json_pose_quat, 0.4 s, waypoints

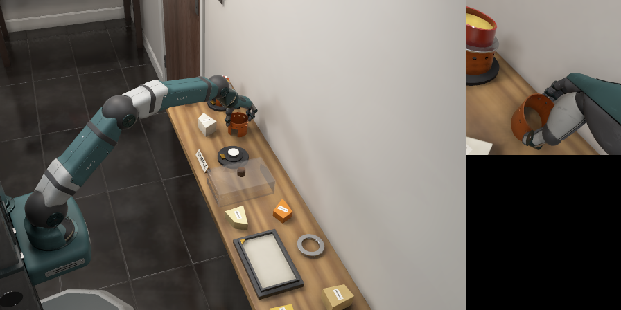R 776 170 54, 0 13 -99, 100 4 0, 69, tips 15 6 124, 21 90 125, 4 89 126. Camera 5 -1106 1212, 38 64 -67, 88 -48 4
{"arm": {"position": [0.776, 0.170, 0.054], "rotation": [0.046, -0.692, -0.719, -0.044], "gripper": 0.069, "thumb": [0.015, 0.006, 0.124], "index": [0.021, 0.090, 0.125], "middle": [0.004, 0.089, 0.126]}}

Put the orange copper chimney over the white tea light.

{"arm": {"position": [0.775, 0.169, 0.054], "rotation": [0.088, -0.751, -0.646, -0.104], "gripper": 0.054, "thumb": [0.015, 0.012, 0.125], "index": [0.021, 0.085, 0.125], "middle": [0.004, 0.086, 0.125]}}
